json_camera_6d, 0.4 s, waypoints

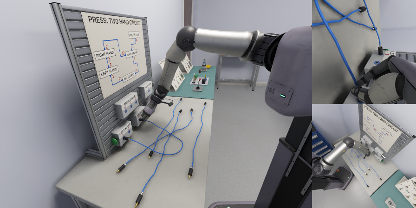R -61 88 789, -43 70 56, -37 44 -82, 0, tips 15 33 103, 14 45 104, 6 38 53, -8 36 47. Base. Camera 479, -8 -89 -44
{"arm": {"position": [-0.061, 0.088, 0.789], "rotation": [0.823, 0.564, -0.067, -0.366, 0.436, -0.822], "gripper": 0.000, "thumb": [0.015, 0.033, 0.103], "index": [0.014, 0.045, 0.104], "middle": [0.006, 0.038, 0.053], "ring": [-0.008, 0.036, 0.047]}, "base": [0.000, 0.000, 0.000]}

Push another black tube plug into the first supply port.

{"arm": {"position": [-0.052, 0.081, 0.778], "rotation": [0.816, 0.563, -0.128, -0.421, 0.429, -0.800], "gripper": 0.011, "thumb": [0.013, 0.021, 0.104], "index": [0.012, 0.057, 0.105], "middle": [0.006, 0.037, 0.060], "ring": [-0.008, 0.034, 0.055]}, "base": [0.000, 0.000, 0.000]}
